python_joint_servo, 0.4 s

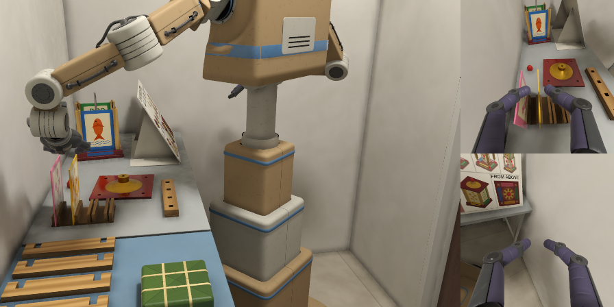R joints -24 37 -7 130 -9 -50 108, 375 -319 995, 77 6 -64, 32 -90 31, 21, tips 0 -19 146, 0 19 147. L joints -48 65 31 59 -60 52 92, 216 575 987, 65 -52 -55, -64 -76 -3, 23, tips 0 20 146, 0 -19 146. Torso joints 656. Base. Camera -754 1126 1341, 58 -74 -32, -78 -62 2
right.servo_j([-0.413, 0.649, -0.114, 2.269, -0.155, -0.877, 1.891])
right.gripper.move(0.021)
right.move_thumb(0.000, -0.019, 0.146)
right.move_index(0.000, 0.019, 0.147)
left.servo_j([-0.834, 1.126, 0.533, 1.031, -1.055, 0.910, 1.609])
left.gripper.move(0.023)
left.move_thumb(0.000, 0.020, 0.146)
left.move_index(0.000, -0.019, 0.146)
torso.move(0.656)
base.move(0.000, 0.000, 0.000)

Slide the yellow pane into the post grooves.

right.servo_j([-0.413, 0.648, -0.114, 2.269, -0.154, -0.877, 1.890])
right.move_index(0.000, 0.019, 0.146)
left.servo_j([-0.783, 1.130, 0.447, 0.999, -1.018, 0.922, 1.608])
left.move_index(0.000, -0.020, 0.147)
